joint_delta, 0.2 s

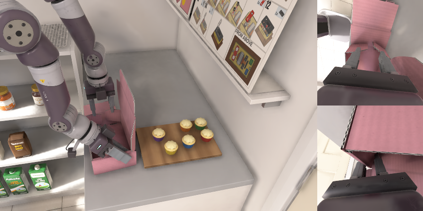R joints -27 40 37 100 40 -42 -25, 497 -76 52, 70 -13 -70, -8 96 -26, 28. L joints -8 46 5 109 0 20 -76, 446 133 74, 2 0 -100, 100 9 2, 55. Torso joints 809. Base. Camera 453 -611 683, 20 75 -63, 97 -23 4

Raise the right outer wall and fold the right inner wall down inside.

R507504503496496498502492 L501510502494503499495501 T499 B500500500
